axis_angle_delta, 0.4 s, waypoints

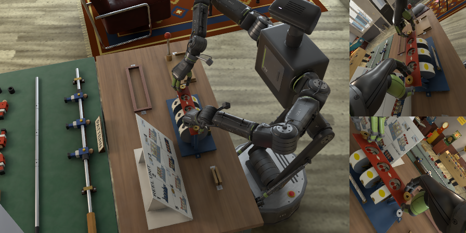R 445 -189 1026, -1 -1 -100, 96 30 -1, 36, tips 14 21 124, 23 72 125, 6 72 125, -10 41 66, -21 39 60. L 484 65 1028, 0 0 -100, -24 97 0, 36, tips 15 -22 124, 24 -72 125, 6 -72 125, -9 -40 66, -21 -39 59. Base. Camera 883 1036 2392, -19 -60 -77, -94 35 -4

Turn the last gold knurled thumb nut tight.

right position: 0.2 0.0 0.0; rotation: 0.02 0.01 1.00 27.9; gripper: 3.6; thumb: 0.0 0.0 0.0; index: 0.0 0.0 0.0; middle: 0.0 0.0 0.0; ring: 0.0 0.0 0.0; little: 0.0 0.0 0.0
left position: 0.0 -0.2 0.1; rotation: -0.02 0.00 1.00 26.8; gripper: 3.5; thumb: 0.0 0.0 0.0; middle: 0.0 -0.1 0.0; ring: 0.0 -0.1 0.0; little: 0.0 0.0 0.0
base: 0.0 0.0 0.0
